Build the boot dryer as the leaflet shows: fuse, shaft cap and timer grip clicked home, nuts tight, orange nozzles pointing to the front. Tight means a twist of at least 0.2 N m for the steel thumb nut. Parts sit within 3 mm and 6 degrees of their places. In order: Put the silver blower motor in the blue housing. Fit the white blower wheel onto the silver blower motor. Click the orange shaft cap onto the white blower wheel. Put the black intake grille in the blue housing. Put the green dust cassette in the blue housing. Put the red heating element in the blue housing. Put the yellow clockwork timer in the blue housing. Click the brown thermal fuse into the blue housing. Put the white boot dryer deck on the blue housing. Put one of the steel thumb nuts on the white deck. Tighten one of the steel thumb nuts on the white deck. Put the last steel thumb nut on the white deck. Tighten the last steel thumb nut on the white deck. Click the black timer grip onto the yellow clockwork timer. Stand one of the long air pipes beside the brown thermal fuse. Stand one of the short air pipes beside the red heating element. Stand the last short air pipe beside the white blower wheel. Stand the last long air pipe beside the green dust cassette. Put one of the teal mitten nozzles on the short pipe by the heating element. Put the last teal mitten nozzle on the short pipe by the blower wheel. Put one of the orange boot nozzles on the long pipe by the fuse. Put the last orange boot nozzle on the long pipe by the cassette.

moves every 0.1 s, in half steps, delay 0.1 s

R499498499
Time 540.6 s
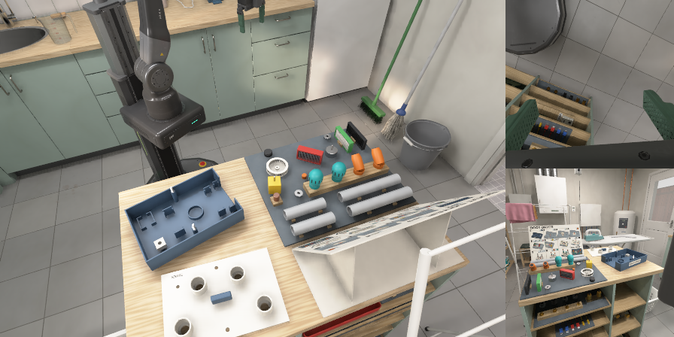C548 R496639577500600500567500574110e419549537

B502502496
B508507485
B517515470
B526522455
B533527444
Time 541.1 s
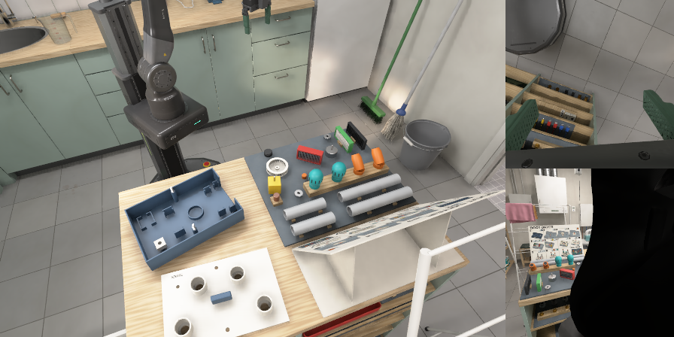C548 R505639570500600500571500570110e424549536

R502502497 B538530435
B541532429
B542533427
B541533429
B538531433
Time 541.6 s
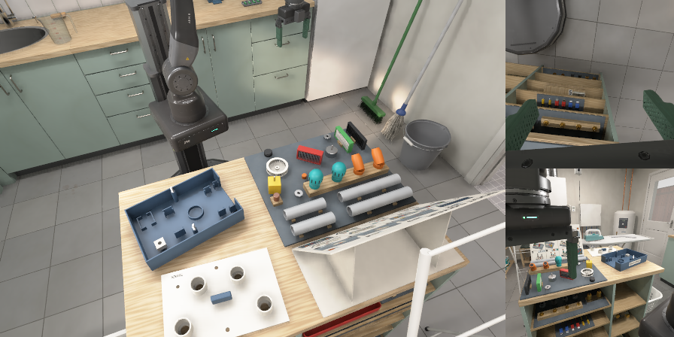C548 R538639536499600500587501550110e449549524

B533527441
B527522452
B520516465
B511509480
hold
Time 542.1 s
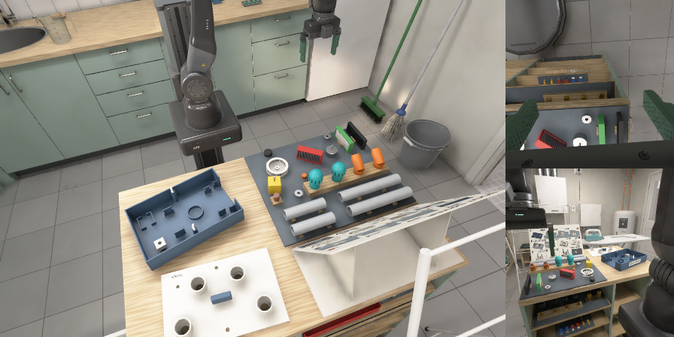C548 R555639506499600500594501533110e467549509

hold
hold
hold
hold
hold
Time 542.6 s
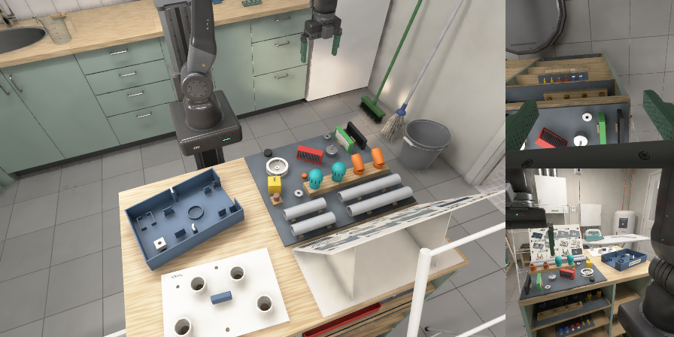C548 R555639506500600500594500533110e468549509

hold
R486506476
R473516452
R462522432
R457526421
R456528416
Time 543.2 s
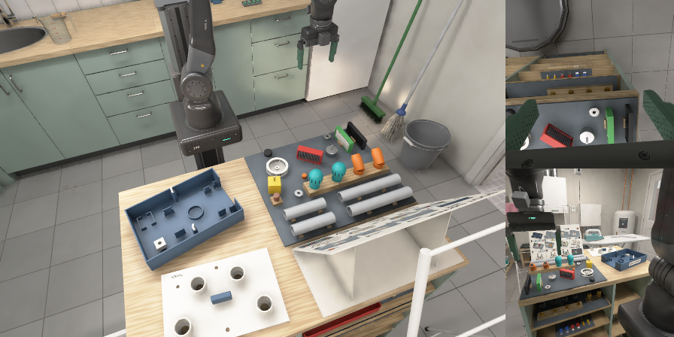C548 R551642498500600500594500533110e466549507

R456528416
R454528416
R453528418
R457526425498502499500
R464522433
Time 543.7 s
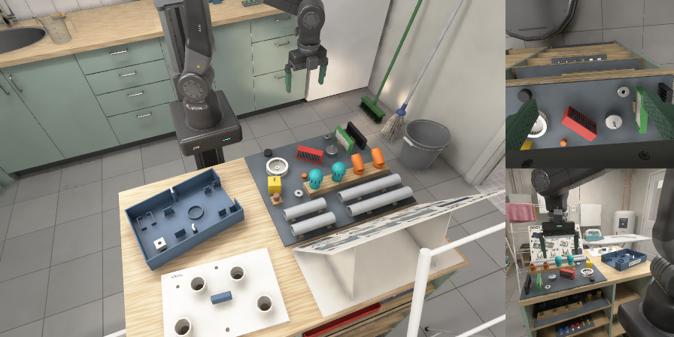C548 R539650475500600501594500533110e462548502

R472516449
R480512466
R488506482
hold
hold
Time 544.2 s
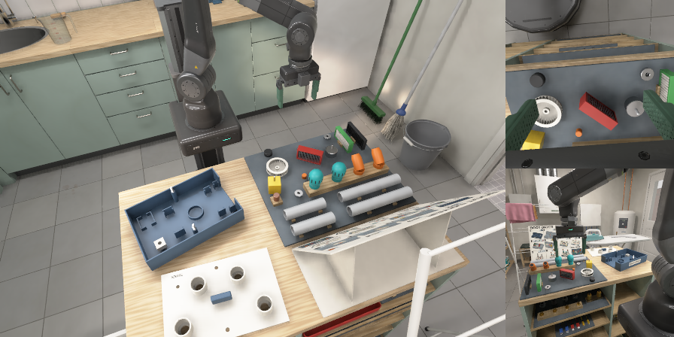C548 R533654463500600500595500532110e462548500

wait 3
R498498499
R496498499
hold
R498500499
hold
R502502499500500500460
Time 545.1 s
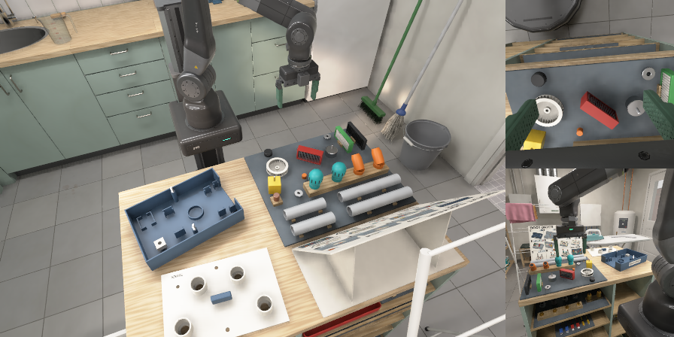C548 R532654463500600500595500532110e462548500

R520520489500502500460
R541544476500506500460
R559562464500510500500
R568572460501512498460
R573576459501512498469
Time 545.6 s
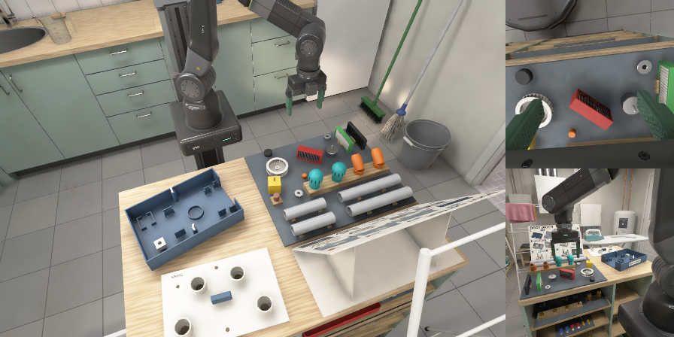C548 R541662459499600500596501528087e474551496

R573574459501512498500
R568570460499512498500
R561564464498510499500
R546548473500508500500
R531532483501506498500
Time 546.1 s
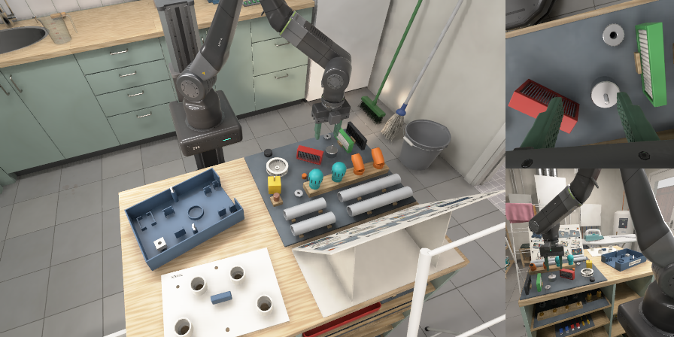C548 R560682448499600500598501518056e499564486

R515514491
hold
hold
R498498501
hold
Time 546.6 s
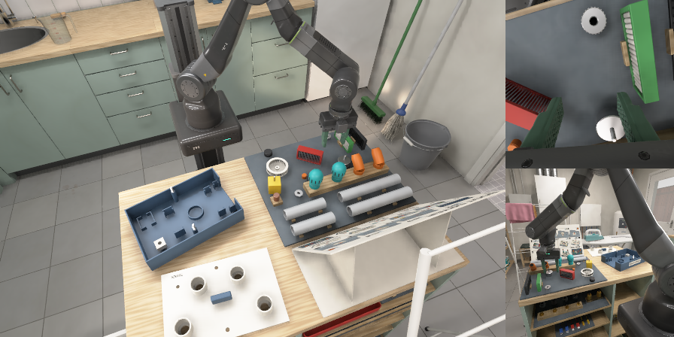C548 R564687446500600501599500515056e504568483

hold
R496466515
R492434529500500500536
R489424541
R491438543
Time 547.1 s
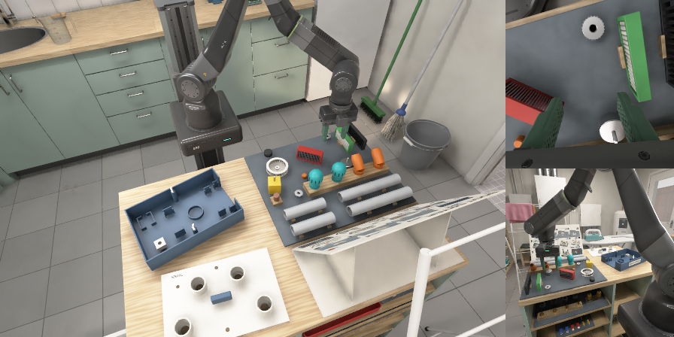C548 R564680448500600500599500515056e500564486

R495464528
R497488510
hold
hold
hold
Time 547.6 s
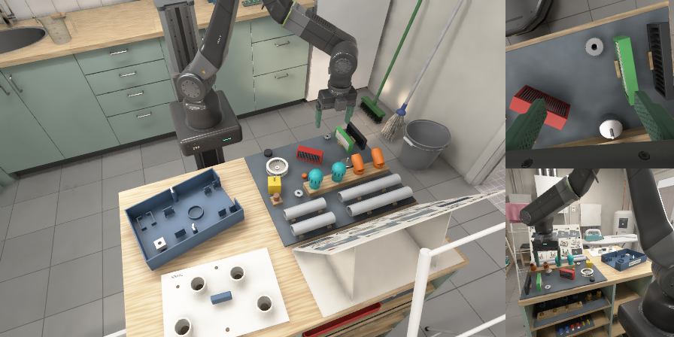C548 R563672454500600500599500515092e495561490

hold
R507512479500496500464
R520526454500490500500
R530540433500486500500
R534544426498484499500
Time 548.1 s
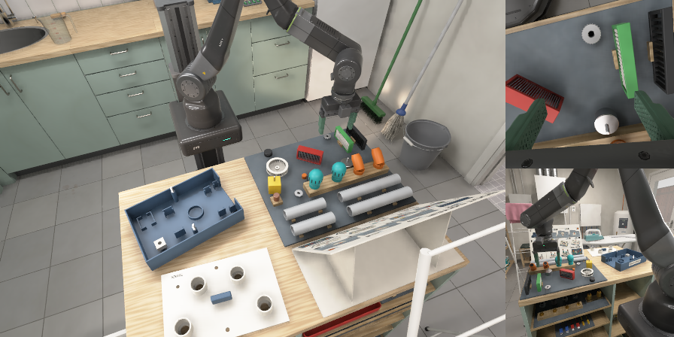C548 R566676448500600501598500520091e499563487

R531542428498486499500
R527538435498488499500
R521528452501490498500
R514518469501492498500
R506508483
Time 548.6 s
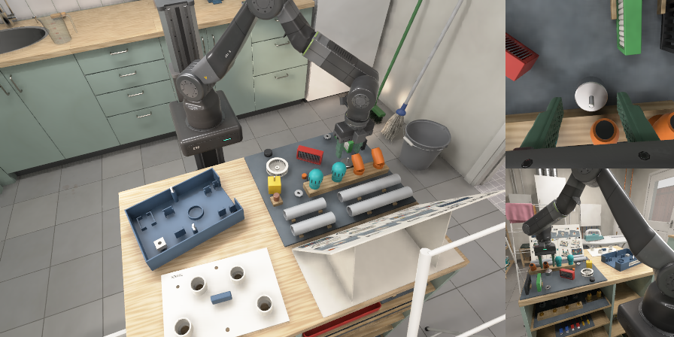C548 R574686431500600501595500532056e510575476

hold
R498498501498500499500
hold
hold
hold
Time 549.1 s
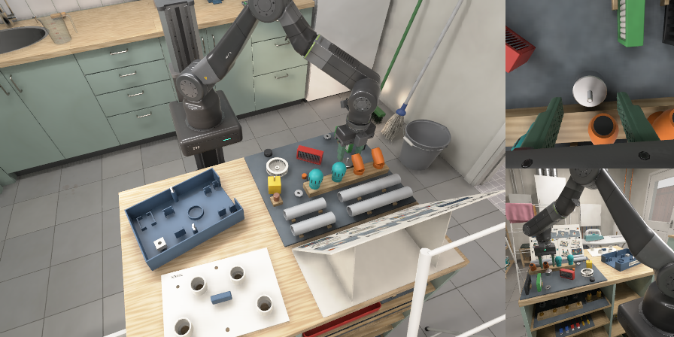C548 R574687430500600500595500532056e512576475

hold
R498496501
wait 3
R498500501
R498504501
R498508501
R498510501
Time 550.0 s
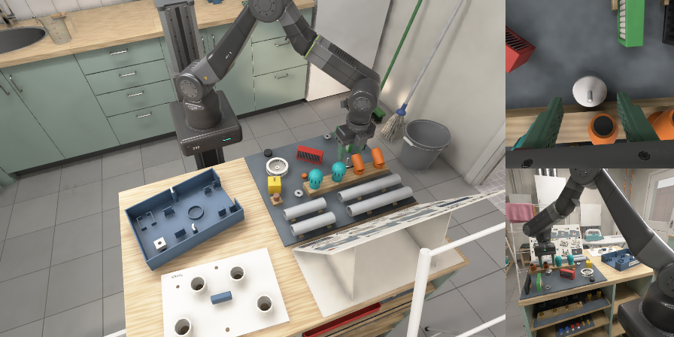C548 R574687430500600500595500532056e512576475

R498510501
R498510501
R498510501
R498510501
R498508501
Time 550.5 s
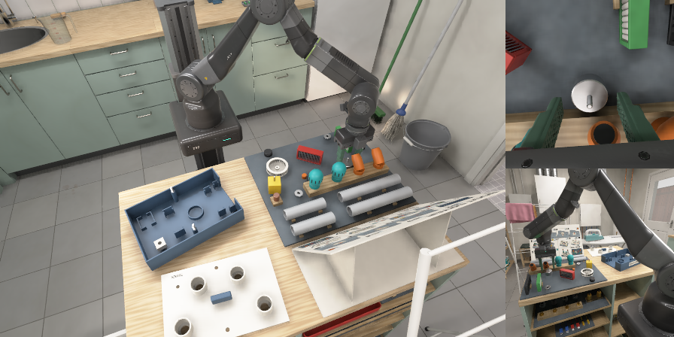C548 R574690430500600500595500532056e513577474

R498508501
R498510501
R498510501
R498508501
R498508501
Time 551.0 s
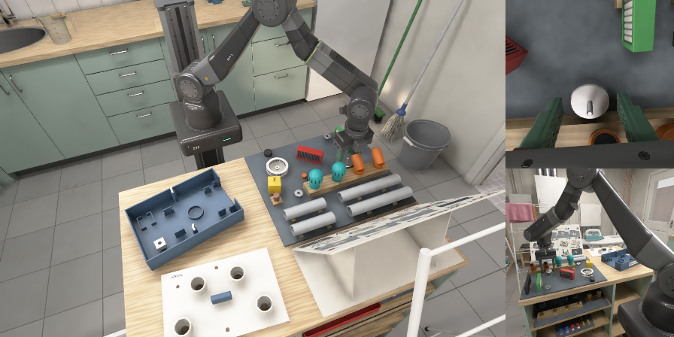C548 R574693430500600500595500532056e514579474

R498508501
R500510500
hold
R498502501
hold
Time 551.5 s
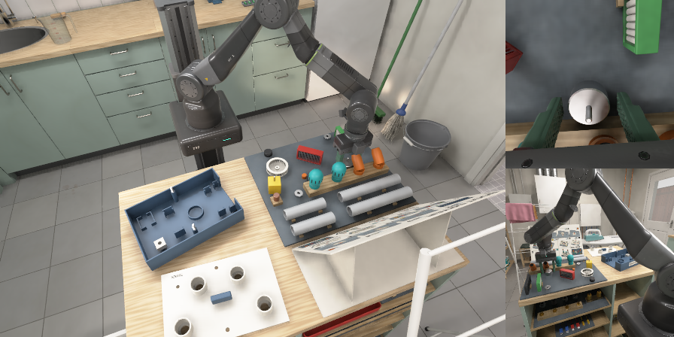C548 R574696430500600500595500532056e515580473

R498498501500500500471
hold
hold
hold
hold
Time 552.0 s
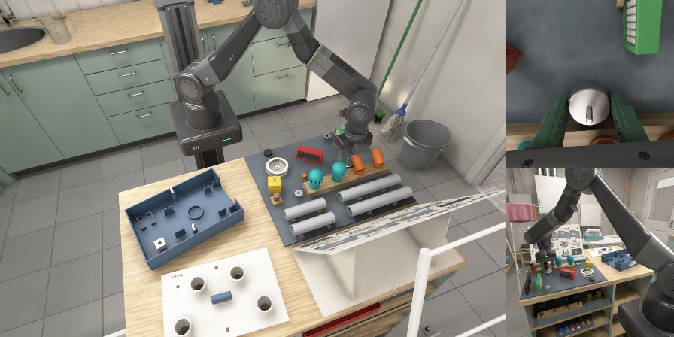C548 R574696430500600500595500532041e515580473

hold
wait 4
R479488515
R464474528
R464448520
R469428500
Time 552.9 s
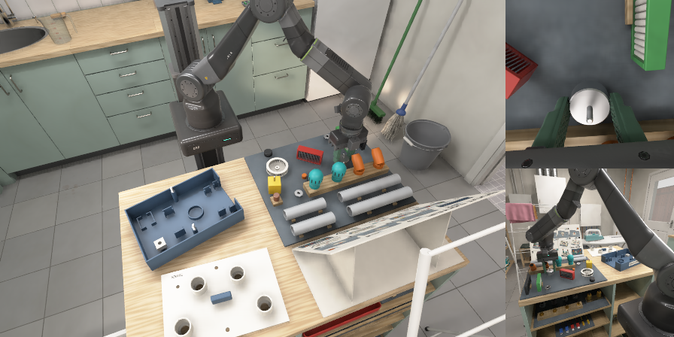C548 R570693434500600500595500532041e512576475

R451424481500498500500
R427432473500496500500
R410450466500494500500
R402468464500494500500
R398482461500494500500
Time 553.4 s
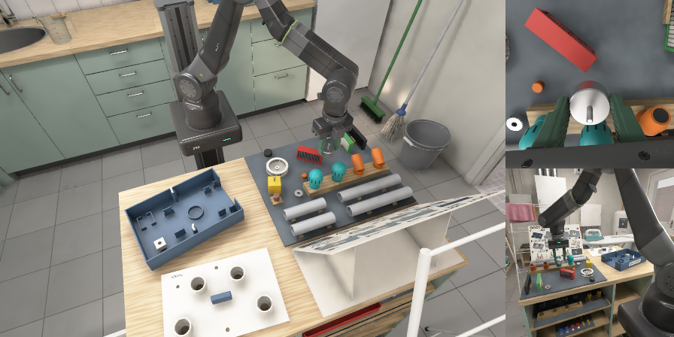C548 R553677427501600500593500536041e497565477

R397488461500494500500
R397492461499494502500
R396494463499496502500
R394494462499496502500
R394494462500494500500
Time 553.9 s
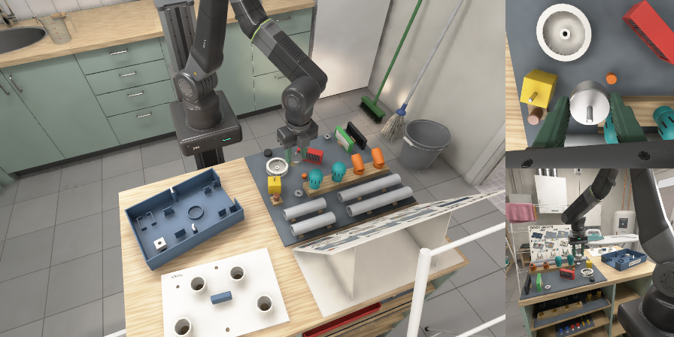C548 R525675416500600500592499540041e482558474

R397494461500494500500
R397494461498494501500
R396494463498494501500
R396494463499494502500
R397494461499494502500
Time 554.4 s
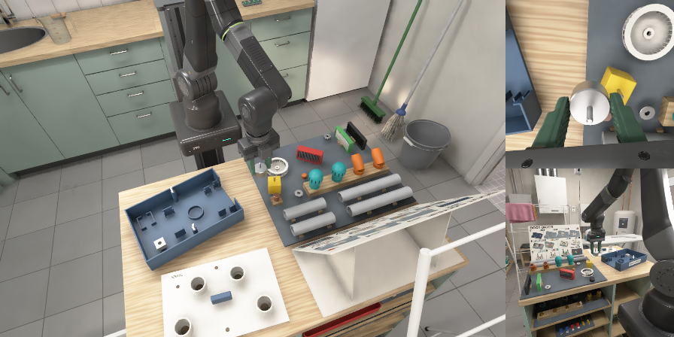C548 R498673406501600500589499545041e470555471

R397494461
R397494461500496500500
R398496461500494500500
R398498461499494502500
R398500461499494502500
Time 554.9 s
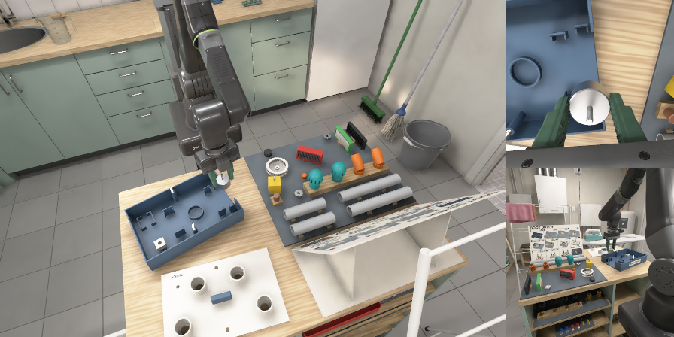C548 R470673395501600500587499550041e460555466

R404506463499494502500
R415514468
R440520478499498502500
R466524487
R487514495498498499500
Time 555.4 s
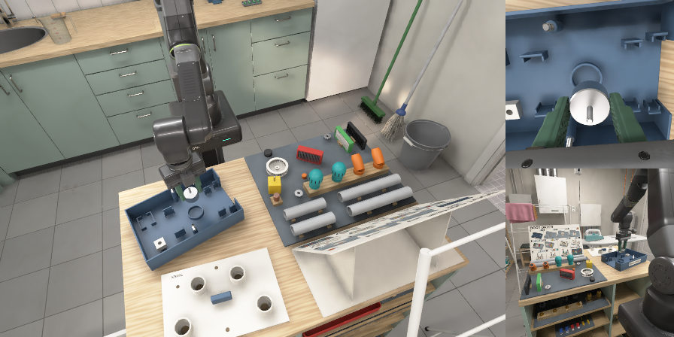C548 R449676387500600501585499553041e452557458

hold
hold
hold
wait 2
R501498502
R503500503
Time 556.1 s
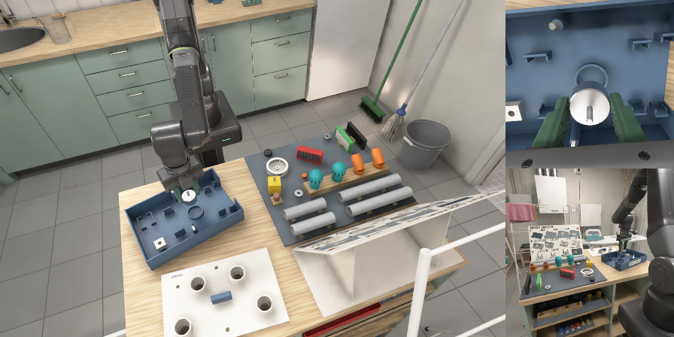C548 R448678386501600500585500553041e452558456

hold
hold
hold
R499522502
R501548502
R503558503
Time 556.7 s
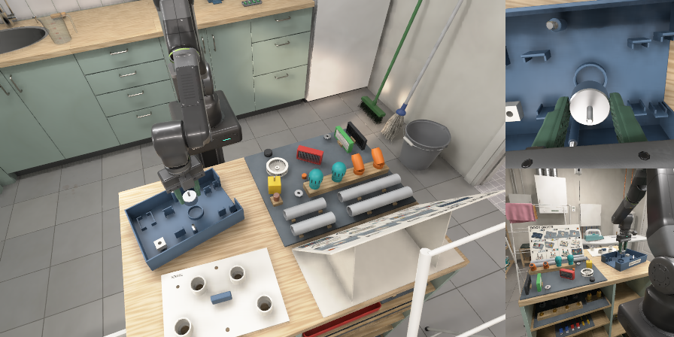C548 R449680386501600500584500553041e452559455

R503550503
R501534502
R499518502
R499512502
R499512502
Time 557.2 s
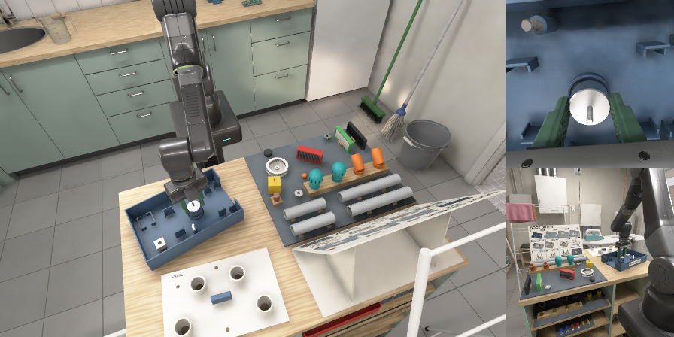C548 R449692386501600500584500553041e454563448

hold
hold
hold
R499506502
R499514502
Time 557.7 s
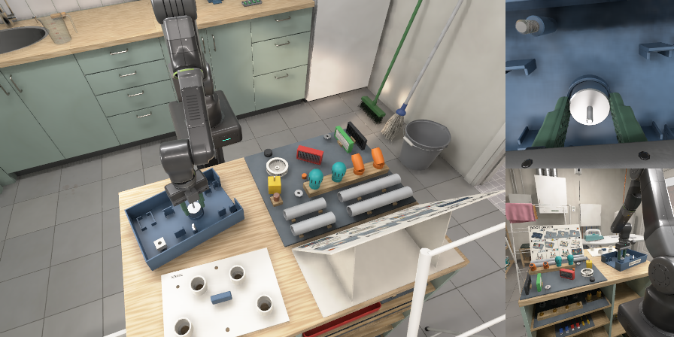C548 R449694386501600500585500553041e454564446

R499512502
hold
hold
R501500502500500500511
R501498502
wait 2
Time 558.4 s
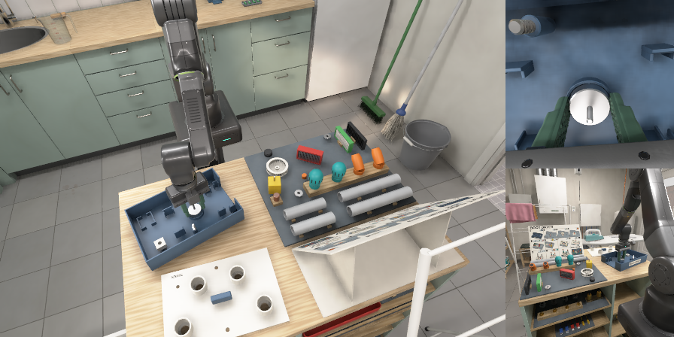C548 R449696386500600500585500553041e455565445

R499498502
hold
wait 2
R499480502
R503458505
R519434515
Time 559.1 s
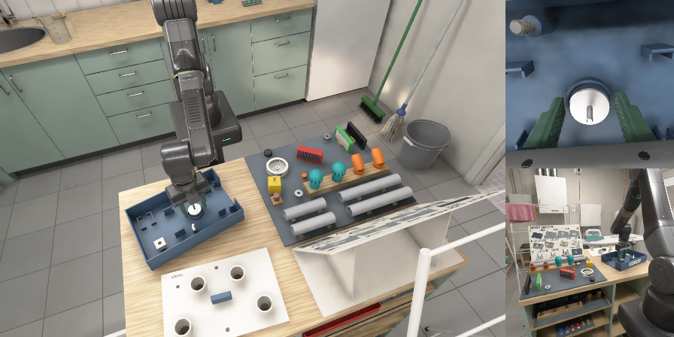C548 R449694386501600500585500553052e454564446

R539426527500502500538
R565448544
R584482557500502500500
R595502564502502501500
R594508566502502501500
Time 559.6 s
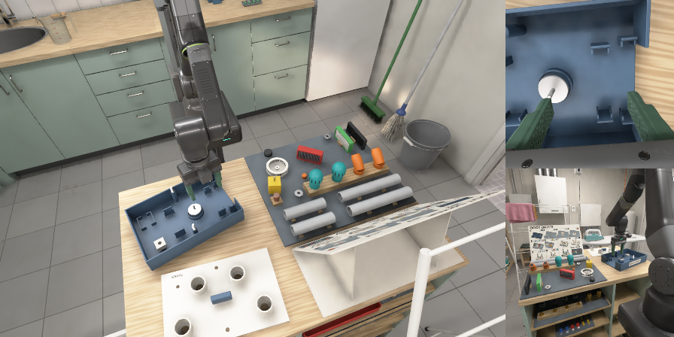C548 R462681395500600500585500552088e458557461

R594510566500502500500
R595510566
R595510564501502498500
R595510564501504498500
R595510564
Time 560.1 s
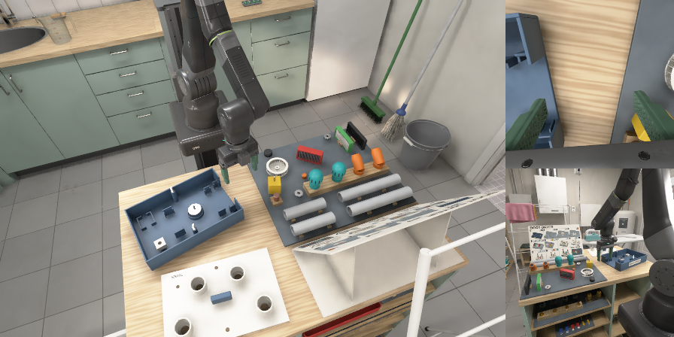C548 R487684412499600500586501551090e468555470

R593512563501502498500
R586518559
R577526553501502498500
R553532534
R527534517
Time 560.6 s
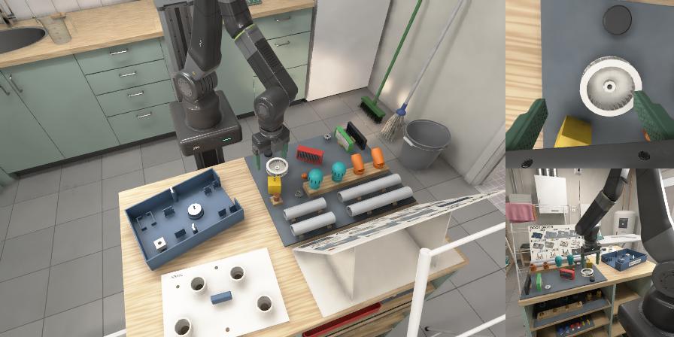C548 R511688428499600499587501549090e479557476

R509522506
hold
R498500501
hold
hold
